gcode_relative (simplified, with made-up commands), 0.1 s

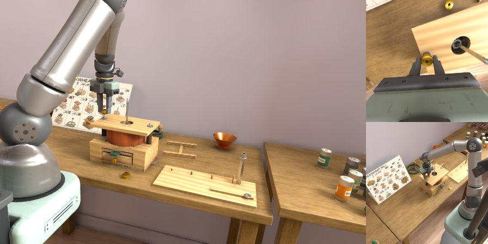R 481 21 197, 0 -1 -100, -21 -98 1, 30. Base. Camera -475 -470 499, 94 16 -30, 20 -98 10

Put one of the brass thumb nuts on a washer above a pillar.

G91 G1 X0.0 Y0.0 Z-1.2 A0.0 B0.0 C0.0 S1.1
